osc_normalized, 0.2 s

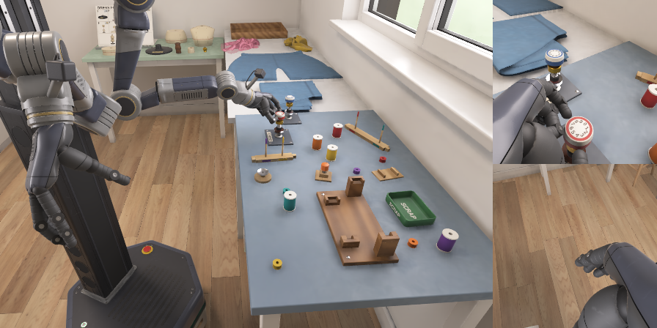R 347 -274 254, 52 20 -83, -15 -94 -32, 96, tips 15 -12 123, 21 106 124, 4 106 125, -13 107 122, -28 104 102. L 413 456 78, 67 6 -74, 8 -100 0, 25, tips 16 -19 107, 16 -74 107, 6 -43 75, -10 -40 66, -21 -39 60. Base. Camera 704 -524 591, -32 76 -57, 92 39 -1

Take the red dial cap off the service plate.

[0.000, 0.000, 0.000, 0.000, 0.000, 0.000, -1.00, 0.000, 0.000, 0.000, 0.000, 0.000, 0.000, 0.000, 0.000, 0.000, 0.000, 0.000, 0.000, 0.000, 0.000, 0.000, 0.000, 0.000, 0.000, 0.000, 0.000, 0.000, 0.59, 0.006, -0.032, 0.000, 0.000, 0.032, 0.006, 0.000, 0.000, 0.000, 0.000, 0.000, 0.000, 0.000, 0.000, 0.000, 0.000, 0.000, 0.000]
